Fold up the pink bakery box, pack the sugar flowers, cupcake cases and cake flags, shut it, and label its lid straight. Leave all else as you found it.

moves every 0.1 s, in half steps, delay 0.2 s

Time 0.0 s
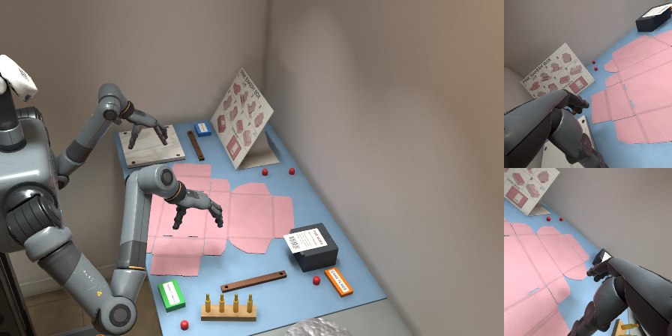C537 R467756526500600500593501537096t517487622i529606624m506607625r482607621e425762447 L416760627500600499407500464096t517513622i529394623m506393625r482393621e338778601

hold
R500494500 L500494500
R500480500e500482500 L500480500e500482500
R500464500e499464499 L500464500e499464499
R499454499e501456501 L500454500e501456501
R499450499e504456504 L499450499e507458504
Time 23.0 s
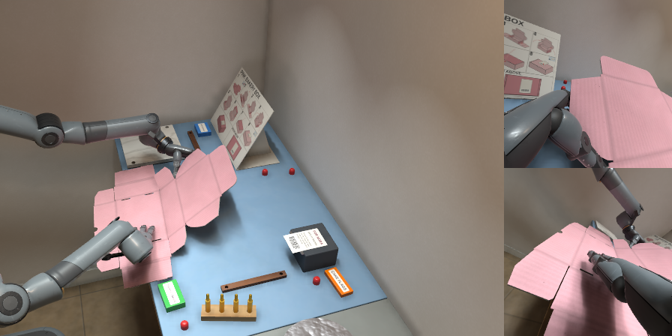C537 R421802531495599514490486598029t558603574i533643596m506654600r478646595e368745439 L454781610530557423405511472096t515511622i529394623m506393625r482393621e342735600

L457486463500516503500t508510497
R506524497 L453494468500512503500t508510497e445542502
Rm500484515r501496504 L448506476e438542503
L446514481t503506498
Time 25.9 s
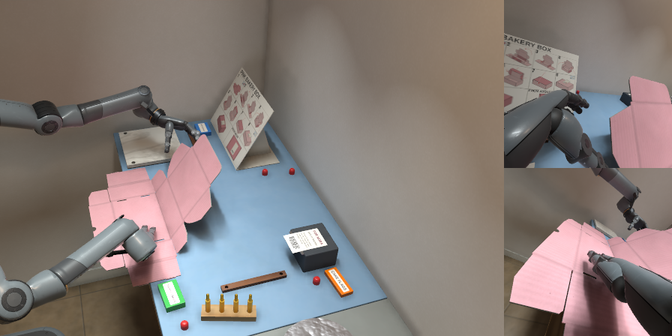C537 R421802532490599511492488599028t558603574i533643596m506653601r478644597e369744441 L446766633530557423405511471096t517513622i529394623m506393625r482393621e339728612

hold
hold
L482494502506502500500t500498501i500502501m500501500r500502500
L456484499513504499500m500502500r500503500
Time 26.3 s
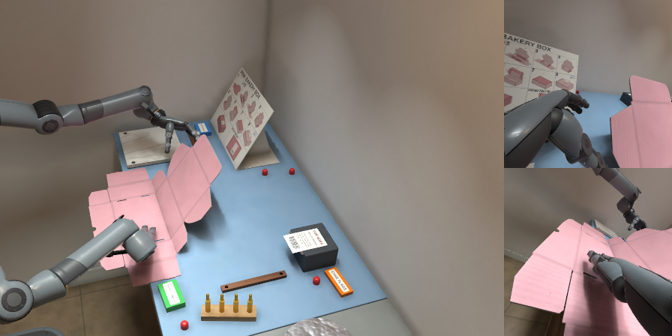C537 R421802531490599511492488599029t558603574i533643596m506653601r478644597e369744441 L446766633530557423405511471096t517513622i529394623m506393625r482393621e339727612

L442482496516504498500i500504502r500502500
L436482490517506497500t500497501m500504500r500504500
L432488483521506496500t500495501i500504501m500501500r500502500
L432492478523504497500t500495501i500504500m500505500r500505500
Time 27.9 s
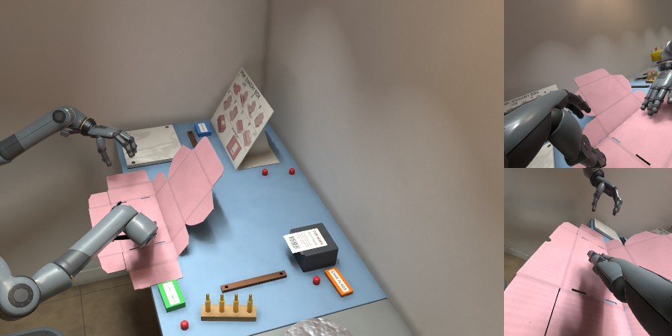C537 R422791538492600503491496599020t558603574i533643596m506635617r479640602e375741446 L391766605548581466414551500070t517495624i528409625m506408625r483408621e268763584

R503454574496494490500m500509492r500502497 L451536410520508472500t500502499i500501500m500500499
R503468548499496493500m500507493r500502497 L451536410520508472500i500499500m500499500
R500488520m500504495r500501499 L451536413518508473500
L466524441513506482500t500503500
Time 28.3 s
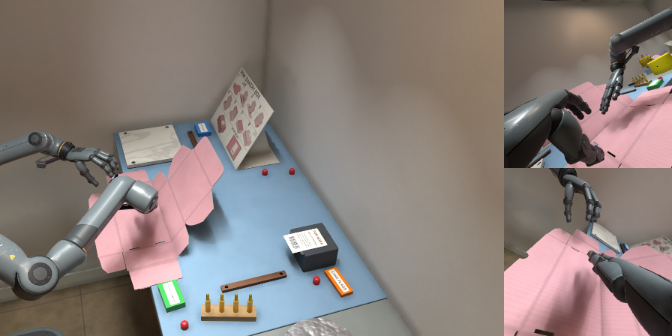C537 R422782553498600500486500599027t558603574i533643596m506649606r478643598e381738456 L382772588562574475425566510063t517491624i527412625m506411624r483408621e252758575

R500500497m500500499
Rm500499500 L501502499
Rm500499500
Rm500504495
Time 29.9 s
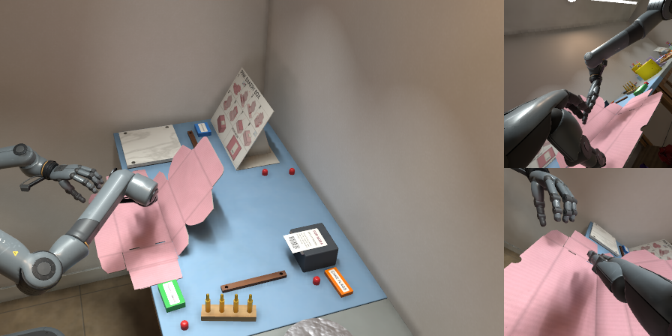C537 R422780555500600500486500599028t560602575i533642597m506649606r478644597e381737457 L375776575571567479436574519073t517498624i528409625m506408625r483408621e240751572

Rt453408539i498478515m500466514r503471519
Rt445430520i498483509r503474514
Rt455458504i499491504m500488502r502482507
Rt479481496m500494500r501492503
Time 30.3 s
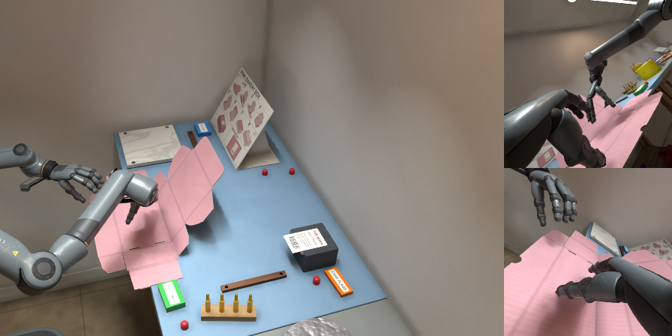C537 R422780555500600500486500599090t540505625i530611621m506613625r481615618e381737457 L375776575571567479436574519073t517498624i528409625m506408625r483408621e240751572

Rt489496499m500496500r500496501
R504512507499492499500t495505501i499494502m500492500r501493500 L499518496
R510530518499482499500i499489501m500488500r501488500 L499546487500498500500e503502486
R510544521500480500500i499490501 L500564483500494500500
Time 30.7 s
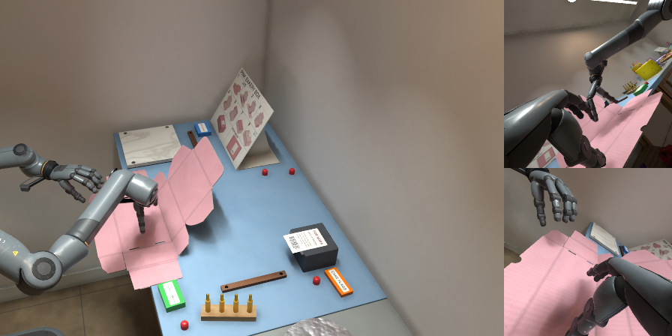C537 R423781555500600500483500599096t518490623i529605624m506606625r482605621e382737458 L374777575571567479436574519073t517498624i528409625m506408625r483408621e240751572

R506548514500488500500i500496500m500496500 L500568483500494500500
R503542506500494500500t500501500i500499500m500498500 L499548487
R500534500t500498500i500501500m500500499 L499520493
R499530499t500505501i500495501m500497500 L499504499500500500500
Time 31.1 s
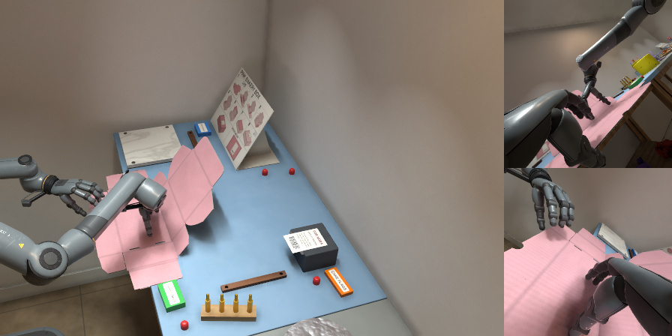C537 R424790559500600499474500596085t517495624i528596625m506596625r483596621e383737464 L374789572572567481435574517073t517498624i528409625m506408625r483408621e242752569

R499528499t500500499i500499500m500500501
R500530497m500501501
Rm500501501
Rt500505501i500498500m500500501
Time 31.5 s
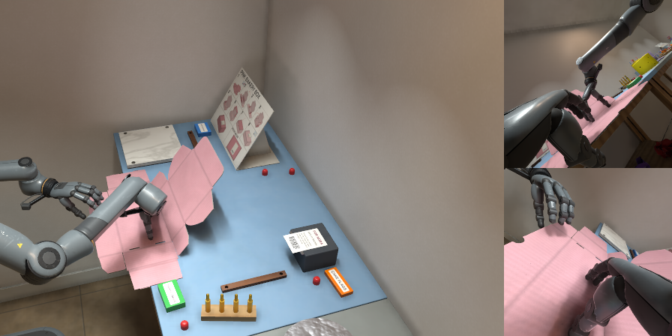C537 R424793559501600502473498596084t517495624i528595625m506595624r483596621e382738466 L374790571572566481436575517073t517498624i528409625m506408625r483408621e242752568

R501530496t500517503i499491501m500496501
Rt501525503i499488501m500495501
Rt500521502i499490501m500496501
Rt501518502
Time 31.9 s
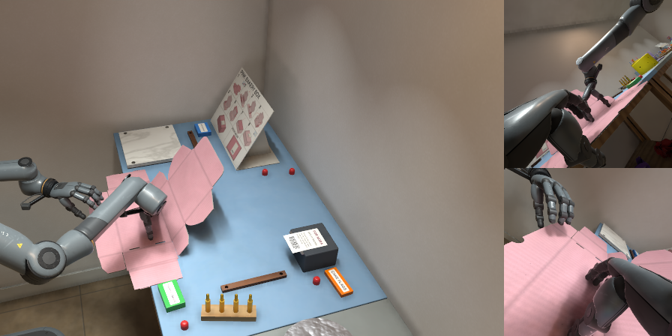C537 R424793559501600502473498596084t517494624i528595625m506594624r483596621e382738466 L374790571572567481436575517073t517498624i528409625m506408625r483408621e242752568

Ri500492501 L509504503
Rt501512501i500493501m500497501 L510504504
Rt501511501i500494501m500498501
Rt501510501
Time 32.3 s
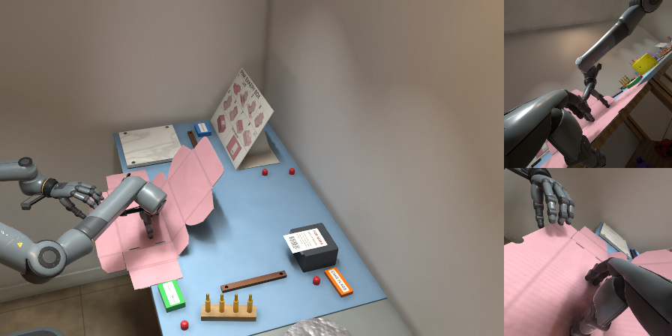C537 R424792560501600501473499596078t516499625i528593625m506593624r483596621e382738466 L374790572572567481436575517073t517498624i528409625m506408625r483408621e243753568

Rt501508501i500495500 L506502503
Ri500496500
Rt500505500i500497500m500500501 L517502508
Rt500504500i500498500 L541502518
Rt500502500i500499500m500501500 L551496522501498504500
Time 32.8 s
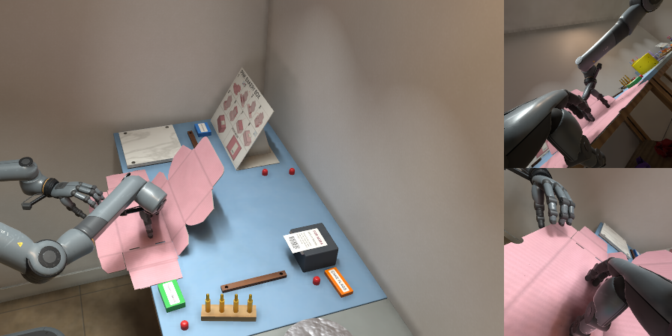C537 R424792560501600501473499596076t517500625i528592625m506593624r483596621e382738466 L375790572572567481436575517073t517498624i528409625m506408625r483408621e243753568

Rt500501500i500501500 L541480518501494510500
Rt501500500m500502500 L530464510503490514500e518510473
Rm500502501 L531454505504488518500t498496500e534514429
Rt500499500i500501500 L534454505504486524500t498493501e550516409
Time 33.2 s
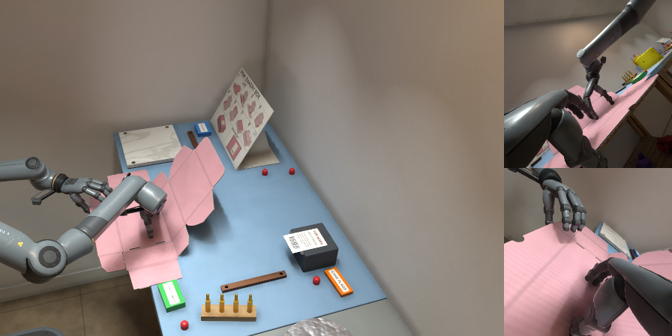C537 R425792560501600501473500596077t517500624i528593625m506593624r483596621e382738466 L382788576569570483431571516077t519502623i528409625m506408625r483408621e248756572

Rt500498500 L544456510506484528500t498492501e572520422
Ri500502500 L557460517504482530500t498491501e587524451
L564470521503482531500t499490501e595526487
L571482522502484530500t500490501e598526521
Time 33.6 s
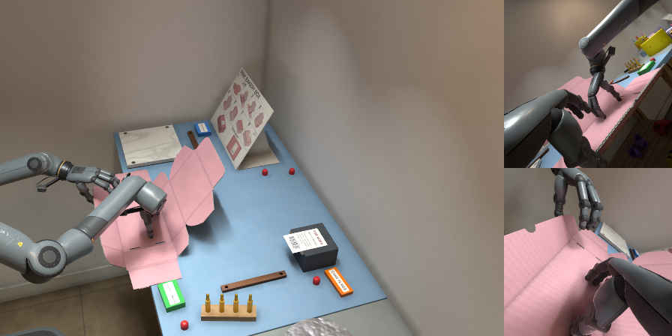C537 R425792560501600501473500596077t517500624i528593625m506593624r483596621e382738466 L388779578556583493418556510078t516503623i528409625m506408625r483408621e258760556

L572494524502488527500t500490501e591524553
L571506525500494525500t501489501e584518577
Rt500497500 L567522524500498523500t501488501e571510587
L561534521502500518500t502488501e557502585
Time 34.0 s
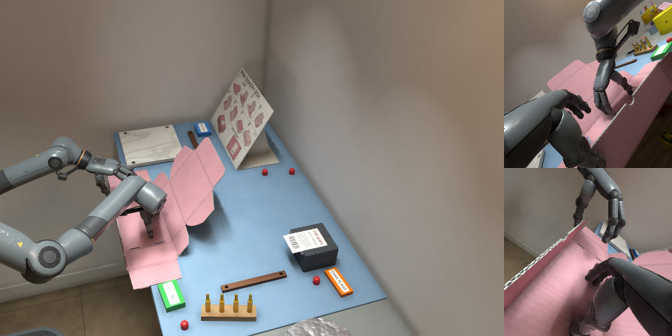C537 R425792560501600501473500596077t517500624i528593625m506593624r483596621e382738466 L401776582537593499407537502076t515501623i528409625m506408625r483408621e278765560

Rt500497499m500502500 L552546518501500510500e536496578
Rt500499499i500501500 L541548515500500503500t501489501e516494569
Rt500504500i500497500m500500501 L511522506t501487501e490492561
R500532494497500503500 L487496499500502497500t500484501e468494541
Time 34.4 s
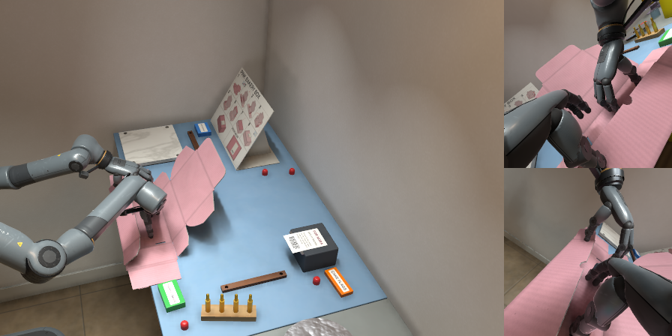C537 R425792560501600501473500596078t516500624i528594625m506594624r483596621e382738466 L411782586526597500403526502077t517502623i528409625m506408625r483408621e291766578

Rt502502501i500497501m500500501 L467478490500502486500t500485501e441500509
Rt502501501i500499501 L449470480498502476500
Rt502501500 L438480475498502473500
Ri500499500 L435494478500504475500t500498500i500501500m500502500r500502500
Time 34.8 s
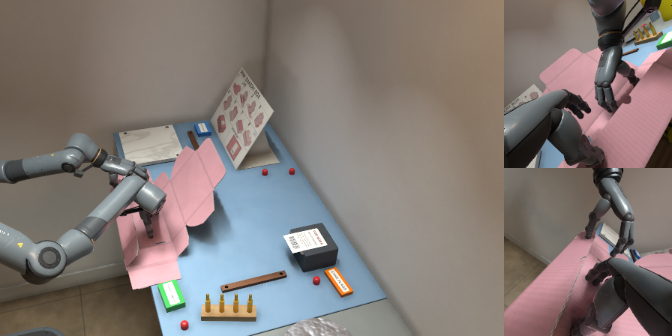C537 R424792560501600501473499596078t515499624i528594625m506593624r483596621e382738466 L404777584533594500406533502065t517490624i528409625m506408625r483408621e281765585

Rt502504500i500497500 L445512496499500490500t500504500i499507500m500508500r501508500
Rt502506501i500496500m500499501 L455528517499494510500t500501499i500501500m500501500r501506500
Rt502504501i500497500m500500501 L463534531499492521500t500490499i500505500m500502500
Rt502502501i500498500 L466534537499494524500t501475496i499511500m500504499r500502500
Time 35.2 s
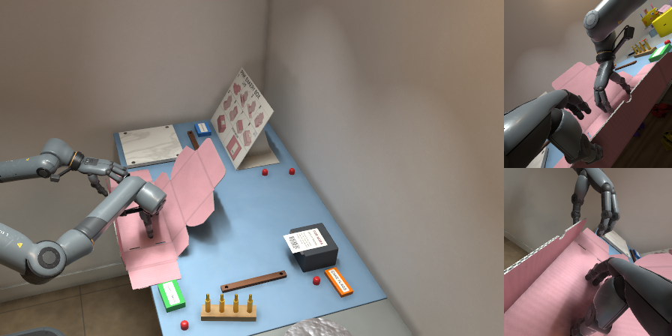C537 R424792560501600501473499596078t515499624i528594625m506594624r483596621e382738466 L393777582541591499409542502061t517490624i527412625m506413625r484413621e266763581

Rt501501500i500499500m500501500 L471530541499494524500t500501500i500501500m500502500
Rt501500500m500501501 L473526544500494523500t500507500i500502499m500505500r500504500
Ri500500501m500502501 L486516528499496516500i500500499m500504500r500504500
Rt502499500 L499506510i500503500m500504500r500503500
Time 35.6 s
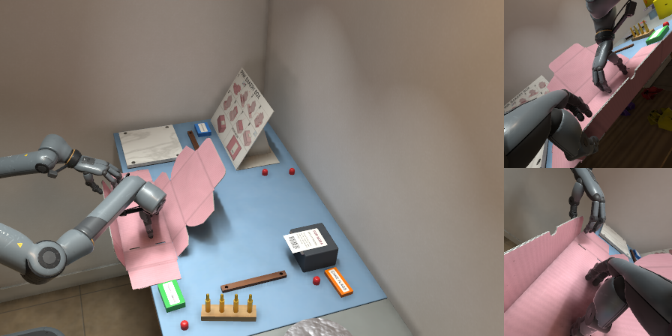C537 R424792560501600501473499596078t515499624i528594625m506593624r483596621e382738466 L384784590526597501403526497045t517478623i527418625m506415624r484416621e263761584

Lt500502500
Ri500501499
L507502504t500498500i500502500m500502500r500502500
L527500518501504501500t500495500i500505500m500505500r500505500
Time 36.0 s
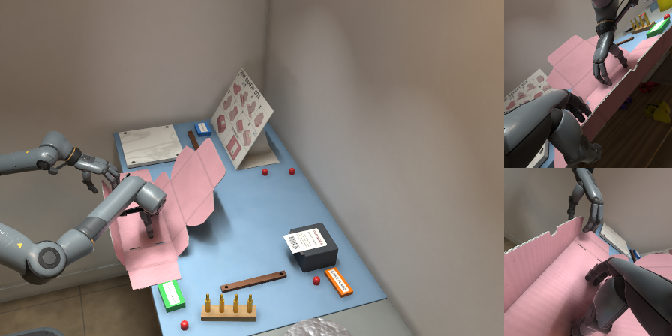C537 R424792560501600501473499596078t515499624i528594626m506594624r483596621e382738466 L382785593521598500402521496051t517487623i527419625m506419624r484419621e263761586

L551494534500506503500
L567492532496508510500t500493500i500504500m500502500
L571490519490508518500t500501500i500501500m500501500
L569492501482508518500t500494499i500504499m500502499r500505500
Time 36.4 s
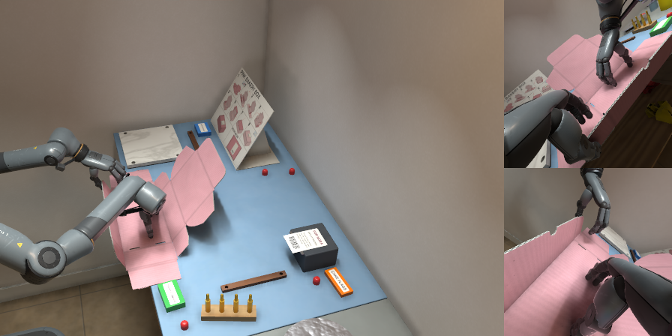C537 R424792560501600501473499596079t515499624i528594625m506593624r483596621e382738466 L389784597519598500402519499043t517483623i526423625m506423624r485423621e268761590

L565494488475508517500t500499500i500500499m500501500r500501500
L556498474469508517500i500499500
Rt501498500 L549500464468508516500r500498500
L537506455468508510500
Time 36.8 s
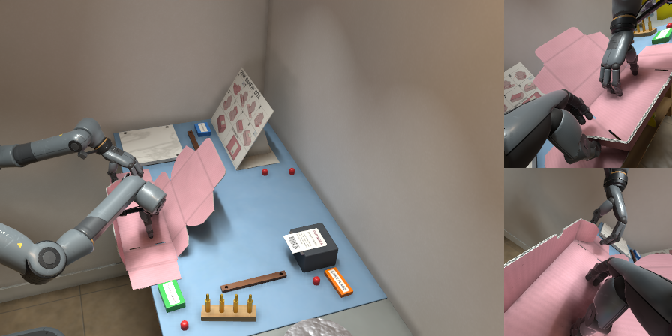C537 R424792560501600501473499596079t515499624i528594625m506593624r483596621e382738466 L403782594503598481400504504042t517483623i526425624m506424624r485425621e293760600

L522508446465506504500
L504514442466504503500
L494518446473504502500
L501508487493502501500
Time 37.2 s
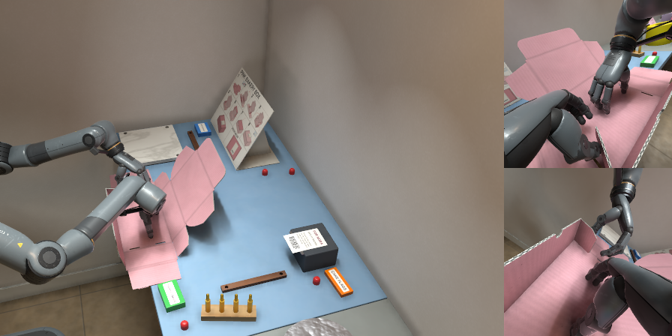C537 R424792560501600501473499596079t515499624i528594625m506593624r483596621e382738466 L407782584497591459400500509043t516483623i526424625m506424624r485424621e299760598

L513494532514498500500e509496508
L512492557527494498500
L500496557531492497500
R503532491 L486498551531494494500
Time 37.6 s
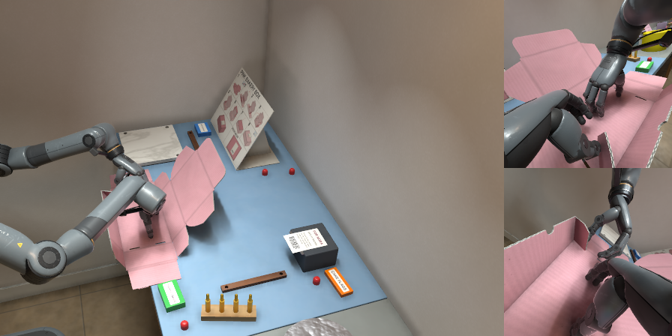C537 R424792560501600501473499596079t515499624i528594625m506593624r483596621e382738466 L407782586497593462400500508041t517482623i526424625m506424624r485424621e299761597

L479500547530494493500t500498500i500502500m500502500r500502500
L496504558516490496500t500495500i500505500m500505500r500505500
L522508575500488500500t500496500
L534510585494486503500i500502500m500501500
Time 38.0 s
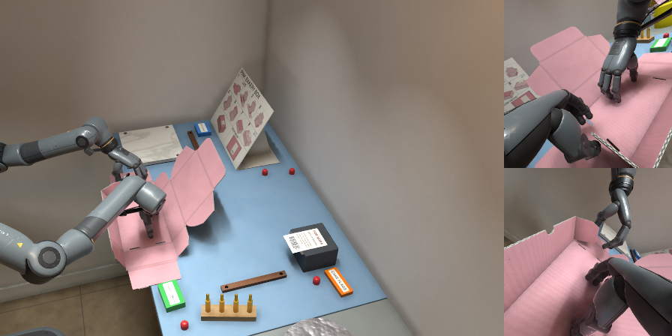C537 R424792560502600501473499596079t515499624i528594625m506593624r483596621e382738466 L404782598503598480400504502038t517480623i526426625m506426624r485426621e294760600

L536512586493486504500t501488498i500506499m500503500
L537512585493486504500t500499500i500501500m500501500
L540514579494488503500t500491498i500506499m500504499
L555522560500492503500t499505501i500498500m500499500
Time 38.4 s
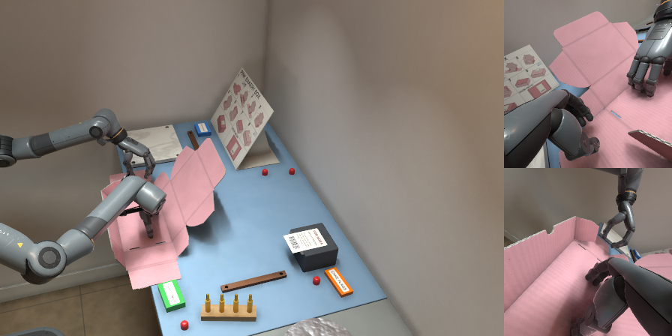C537 R424792560501600501473499596079t515499624i528594625m506593624r483596621e382738466 L410783614503597476400502493027t517473623i526430624m506429624r485429621e299757604

L571532534507496501500
L571528494507498501500i500497501m500498501
L555518459507498501500
L517496457508500500500
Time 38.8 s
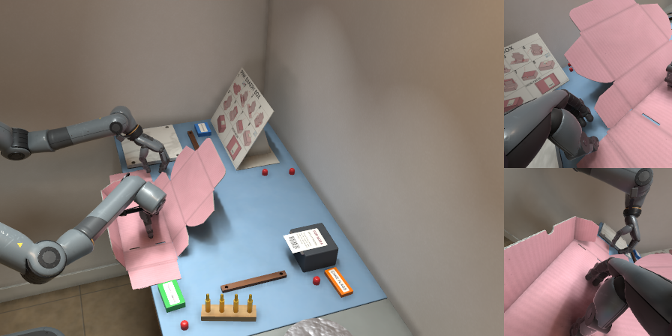C537 R424792560501600501473499596079t515499624i528594625m506593624r483596621e382738466 L422788624503597477401500488029t517475623i526430624m506429624r485429621e311752608

L479476473508500500500
L462468476511500503500
L464470465514500503500
L477474452517500503500
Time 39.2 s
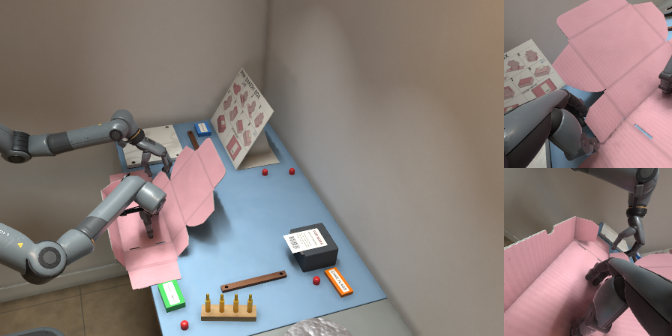C537 R424792560501600501473500596079t516499624i528594624m506593624r483596621e382738466 L422785617503599483401501488031t516476624i526429625m506429625r485429621e313753605

L488480441517500503500
L501490436514502500500
L511498435513502496500
L522510438508500489500
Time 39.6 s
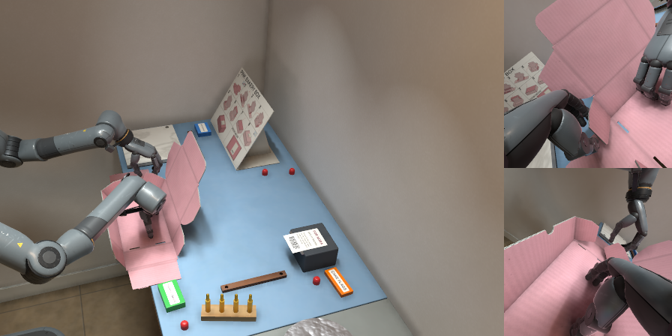C537 R424792560501600501473499596079t515498624i528594625m506593624r483596621e382738466 L416779606502600496401502487031t516476624i526430625m506429625r485429621e307756603

L532518445504500484500i500500499
L541528456501502482500
L544536467503502480500
L531528483
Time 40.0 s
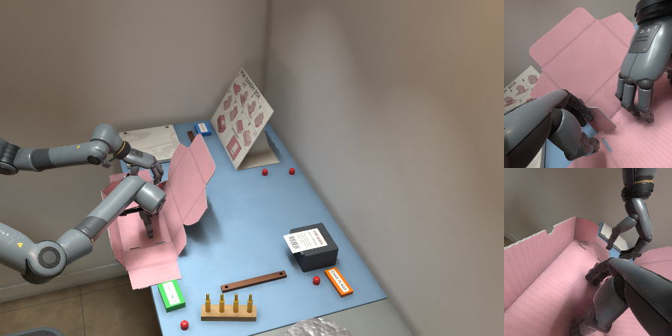C537 R424792560501600501473499596079t515499624i528594625m506593624r483596621e382738466 L422781593514599501402514488031t516477624i526430624m506429625r485429621e306760595

L514512494501500496500i500499501
hold
Li500499501
hold
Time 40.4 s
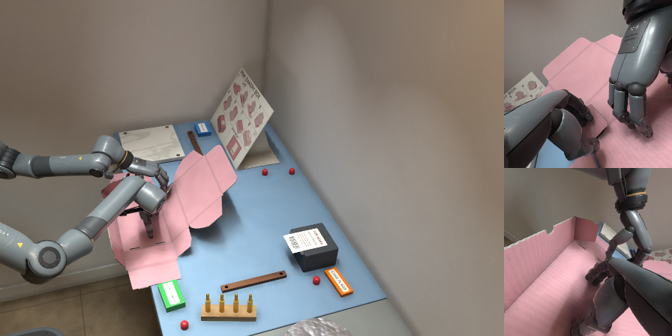C537 R424792560501600501473499596079t515499624i528594625m506593624r483596621e382738466 L425784590520598503403520488031t516477624i526430624m506429625r485429621e306761593

Li500499500
L507506501
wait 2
Li500499500
hold
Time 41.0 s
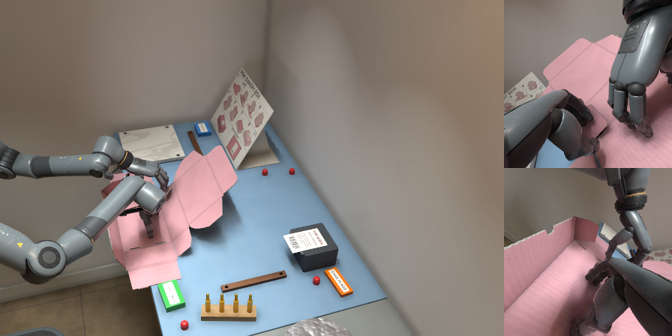C537 R424792560501600501473499596079t515499624i528594625m506593624r483596621e382738466 L425784590520598503403520488031t516477624i526430624m506429625r485429621e306761593

hold
L487470513499500507500t500505500i501493501m500496500r500495500
L469436526497500511500t500511500i501486500m500490500r499490500
L456432536497502509500t500515500i502480499m500485500r499487500
L445448544500506506500i501488500r499489500
L434470553501510496500i500496500
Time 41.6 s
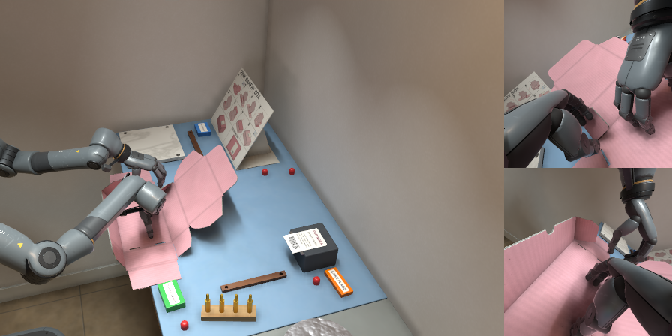C537 R424792560501600501473499596079t516499624i528594625m506593624r483596621e382738466 L422777593516599502402516488040t516481624i526424625m506425625r485425621e305760596

L425490556500512486500
L427510548500510477500i500502500
L432520540501508470500
L441526531501506467500i500501500
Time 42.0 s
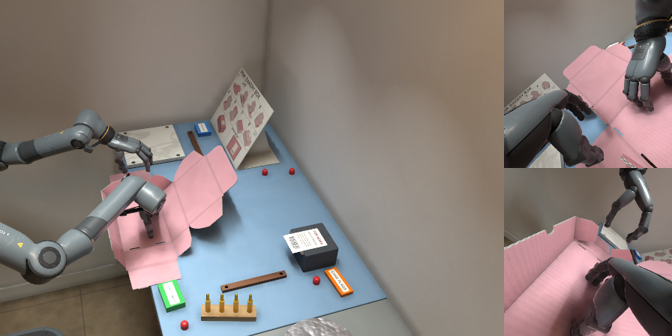C537 R424792560501600501473499596079t516499624i528594624m506593624r483596621e382738466 L407769603520598501402520495062t516492624i527413625m506414625r484414621e291760602

L448528527501504467500
L451530527501504467500
L451532527500504466500
L452540526500504466500
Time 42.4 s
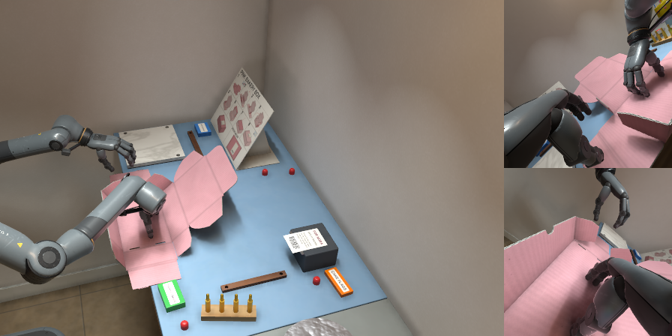C537 R424792560501600501473499596079t515499624i528594625m506593624r483596621e382738466 L393773610543590500410543499062t516492624i527414625m506413625r484414621e266758598

L458554523501502467500
L476574516500500475500
L493588510500500483500
L503558506500500492500
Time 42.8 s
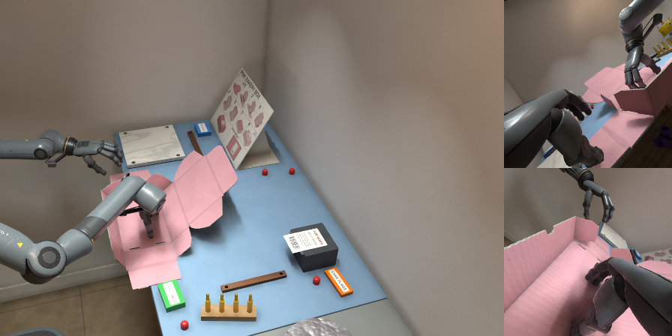C537 R424792560501600501473499596079t515499624i528594625m506593624r483596621e382738466 L383780615565576499424565501062t516492624i527414625m506413625r484414621e248748601

L504520504
hold
L506502500
hold
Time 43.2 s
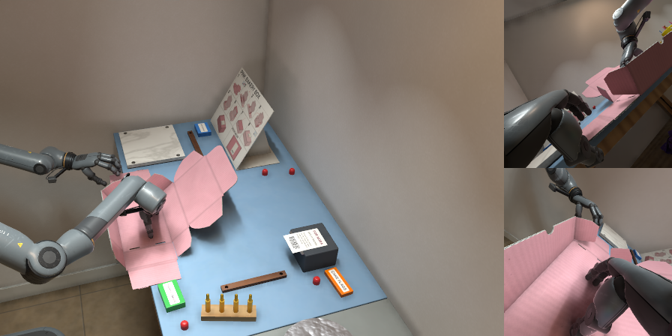C537 R424792560501600501473499596079t515499624i528594625m506593624r483596621e382738466 L381792617571570499430571501062t516492624i527414625m506413625r484414621e249744608

hold
L506502500
L506500500
hold
L506502500
hold
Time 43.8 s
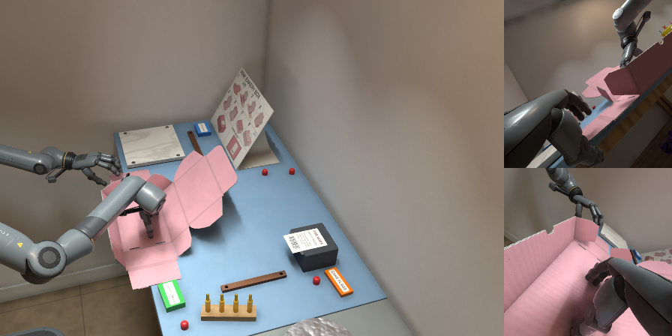C537 R424792560501600501473499596079t515499624i528594624m506593624r483596621e382738466 L381792617571570499430571501062t516492624i527414625m506413625r484414621e249745607

hold
L534504511
L561502521t501501500i500499500m500499500r500499500
L561486521499502501500
L545466517t500503500i500497500m500498500r500497500
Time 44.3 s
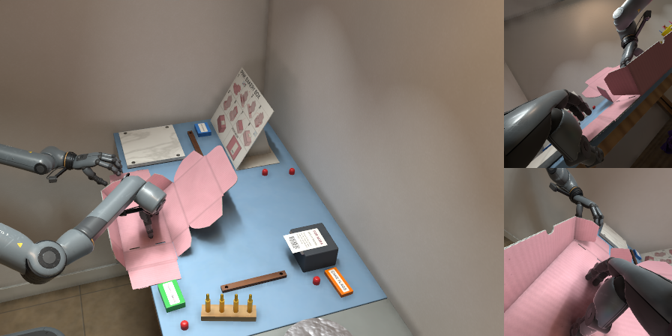C537 R424792560502600501473499596079t515499624i528594624m506593624r483596621e382738466 L383792617571570499430571501062t516492624i527414625m506413625r484414621e251746608

L528446508496502501500t500503500i500497500m500497500r500496500
L518436501493502501500
L516434493492500503500t499504500i500496500m500496500r500496500
L518434484492498503500i500497500
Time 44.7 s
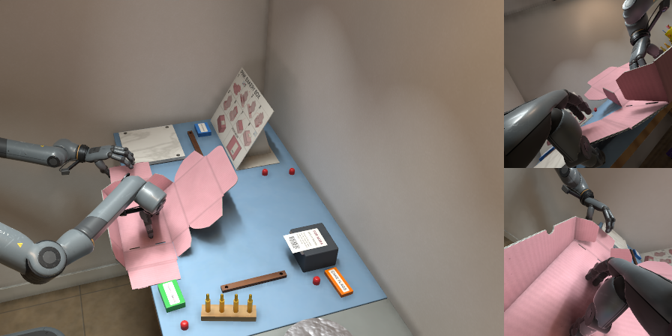C537 R424792560502600501473499596079t516499624i528594624m506593624r483596621e382738466 L393783620570571496429571501070t517497623i527411625m506411625r484411621e257748610

L521438479492496503500t499506500i501495500m500495500r500495500
L522444474493492504500i500497500m500497500r500497500
L524448470492490506500t500506500i501494500m500494500r499494500
L525454466492486506500i500497500m500496500r500497500
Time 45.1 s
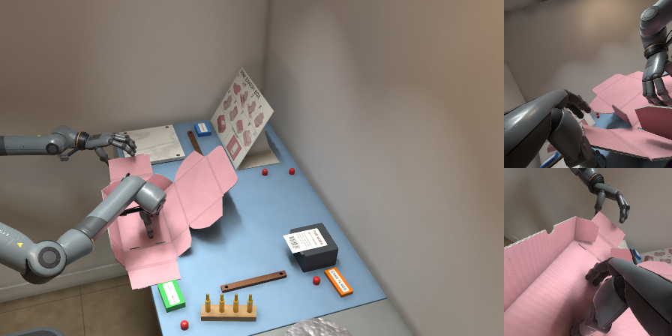C537 R424792560502600501473499596079t516499624i528594624m506593624r483596621e382738466 L395770617570571493428569496078t516502623i528407625m506407625r483407621e258752604

L528460460490484507500t501506499i501494500m500494500r499494500
L531464457490482507500i500497500
L531472457490478507500t502505498i500496500m500494500r499494500e557522413
L529478459490476507500i500497500e546512430
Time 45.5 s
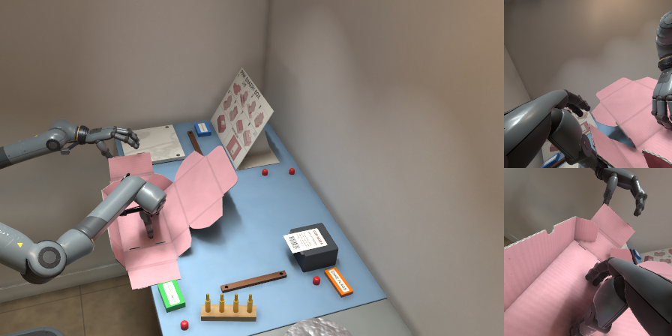C537 R424792560501600501473499596079t516498624i528594624m506593624r483596621e382738466 L400759610567574495426566484091t516509623i528402625m506402625r483402621e268763585

L520488474493486504500e517502491
L510496493e486496551
L506502503500500500500t501498501e474488581
Lt501497501e475482585
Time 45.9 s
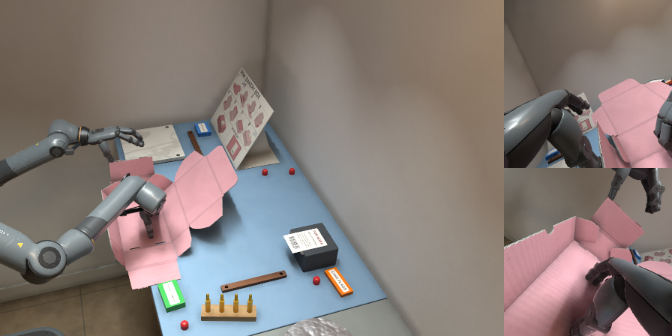C537 R424792560501600501473499596079t516499624i528595624m506593624r483596621e382738466 L404753602564577499427561469096t517513621i529398625m506396625r482396621e277766573

L506502500500500500500t502495502e479476584
Lt502495501e483472582
Lt501495501e488468581
L507504501t501495501e491462578
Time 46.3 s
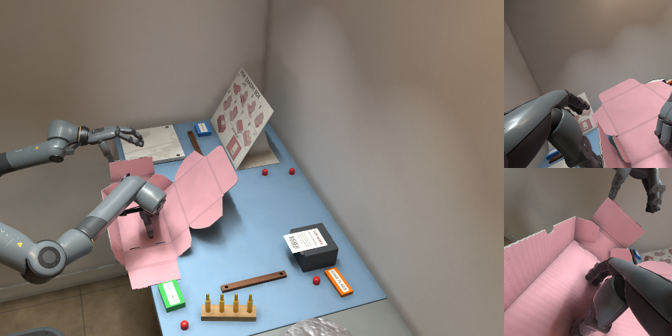C537 R424792560502600501473499596079t516498624i528594624m506593624r483596621e382738466 L404753602564577500427561469096t517512622i529398625m506396625r482396621e272762591

L507502501e496458575
L507502501e498454574
Le502450569
L507502501e506444568
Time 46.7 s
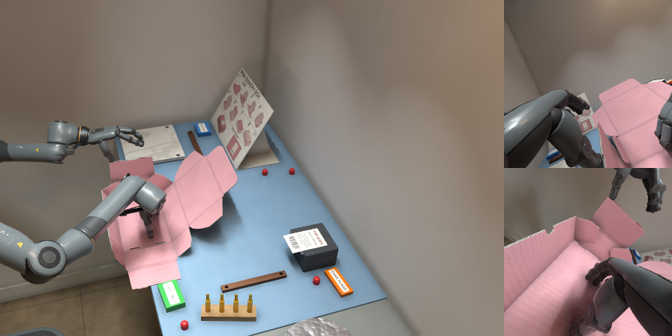C537 R424792560502600501473499596079t516498624i528594624m506593624r483596621e382738466 L404753602564577500427561469094t518507623i529398625m506396625r482396621e270754609

Le509440565
Lt500497501i500499500m500503500r500503500e513436561
L514500489496492501500t500502500i500496499m500497500r500497500e527464538
L522496472490480504500t500502499e548512503
